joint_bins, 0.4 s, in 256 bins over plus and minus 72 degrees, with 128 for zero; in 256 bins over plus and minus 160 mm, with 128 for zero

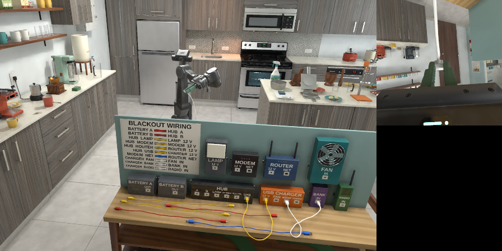R joints -47 13 70 -65 106 90, 466 106 437, 48 -76 -44, 85 53 0, 16. Torso joints 313. Base. Camera 2292 333 983, -91 -11 -40, -12 99 2

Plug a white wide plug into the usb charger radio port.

130 114 129 112 117 106 0 128 128 128 128
